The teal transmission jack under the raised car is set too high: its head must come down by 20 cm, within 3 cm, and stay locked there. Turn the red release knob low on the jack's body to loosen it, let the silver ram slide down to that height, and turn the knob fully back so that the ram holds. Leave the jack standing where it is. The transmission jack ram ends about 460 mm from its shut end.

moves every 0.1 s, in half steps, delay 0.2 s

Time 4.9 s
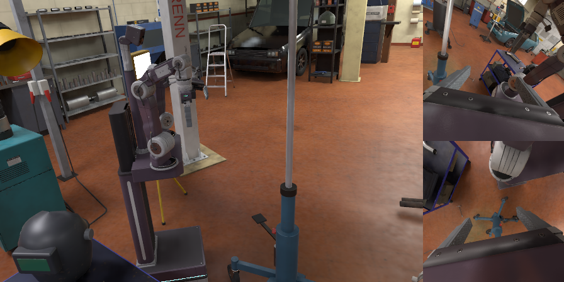C524 R464631592500600500489500599110e413592614 L471626682514533407407472476110e415591703

R501516498e503518499 L500516500e500518500
Re500508500 L500510500e500508500
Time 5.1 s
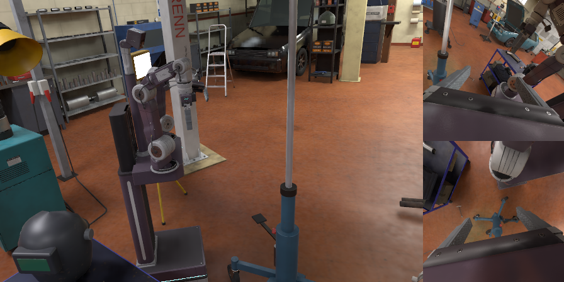C524 R464634592500600500489500599110e414596614 L471629682514533407407472476110e415595703

R500504500
hold
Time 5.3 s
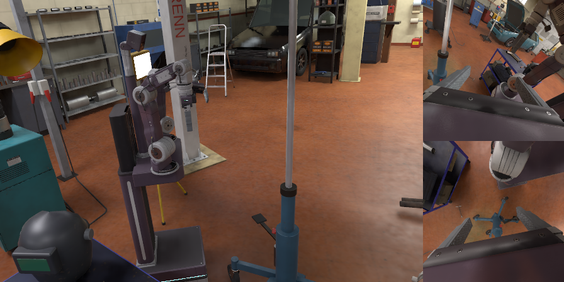C524 R464635591500600500489500599110e414598614 L471630682514533407407472476110e415597703

hold
hold
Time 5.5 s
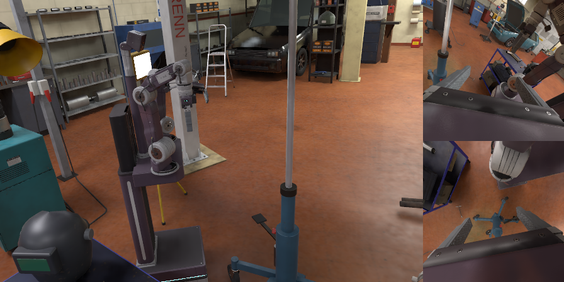C524 R464635591500600500489500599110e414599614 L471630682514533407407472476110e415598703

R502502501
R502508501e500508500 L503508499e500508500
R500518500e500520500 L502518501e500520500
